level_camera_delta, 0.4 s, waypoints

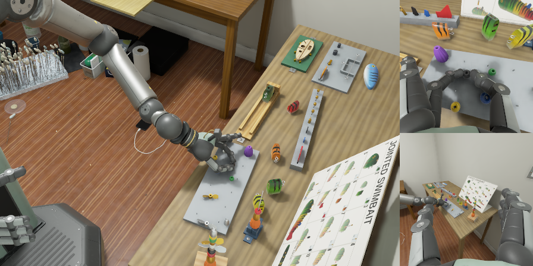R -309 661 417, 93 7 36, 37 -15 -92, 126, tips 0 -75 145, 23 74 147, 0 74 147, -23 74 147. L 124 1047 806, 81 57 -12, -21 10 -97, 11, tips 0 16 145, 23 -95 136, 0 -13 146, -23 -97 134. Base. Camera 1075, 2 75 66, 100 -3 0

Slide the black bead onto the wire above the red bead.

R500500500500500500500 L501458493500500500489t500494498i500511506m500509497r500511507 B500500500
